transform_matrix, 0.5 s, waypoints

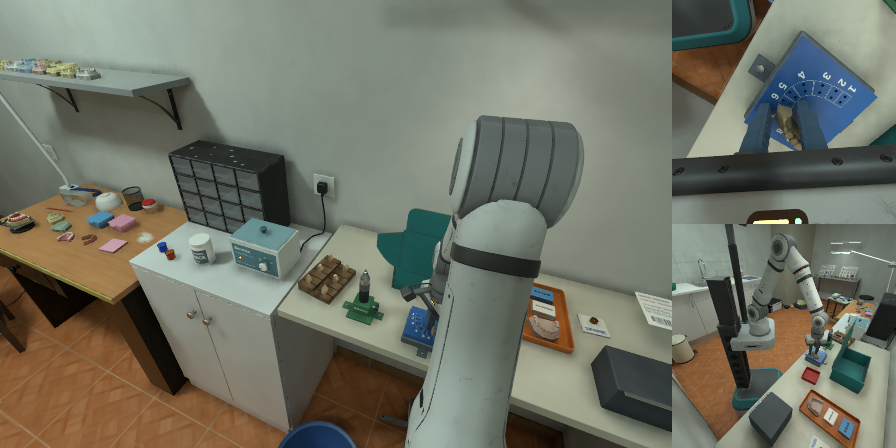R 401 -256 47, -1 0 -100, 100 -3 -1, 26. Base. Camera 8 122 692, 79 -26 -56, -31 -95 0
matrix: 0.028 1.000 -0.009 0.401 1.000 -0.028 0.003 -0.256 0.002 -0.009 -1.000 0.047; gripper: 0.026
base: 0.000 0.000 0.000

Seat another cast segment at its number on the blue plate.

matrix: -0.034 0.999 -0.012 0.412 0.999 0.034 0.002 -0.218 0.003 -0.012 -1.000 0.119
